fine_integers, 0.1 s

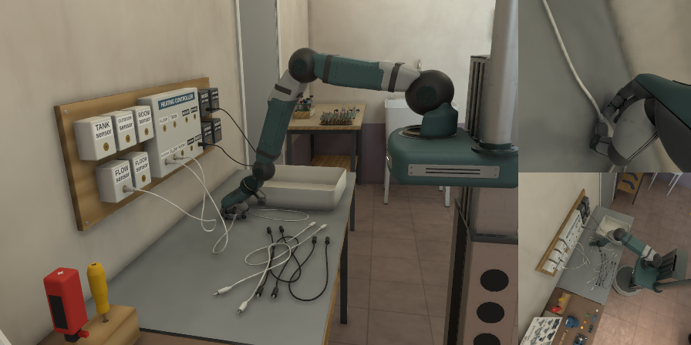R 661 -129 -2, 9 -35 -93, 97 24 0, 1, tips 18 34 106, 19 57 107, 6 43 71. Base. Camera 173 1136 566, 28 -92 -28, -96 -28 -5
66127,-12891,-224,17410,22293,-3236,76,1796,3442,10569,1862,5695,10667,624,4341,7137,0,0,0

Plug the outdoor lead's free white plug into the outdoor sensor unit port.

66139,-12907,-236,17405,22291,-3237,0,1796,3642,10469,1862,5495,10667,622,4341,6899,16,0,-1
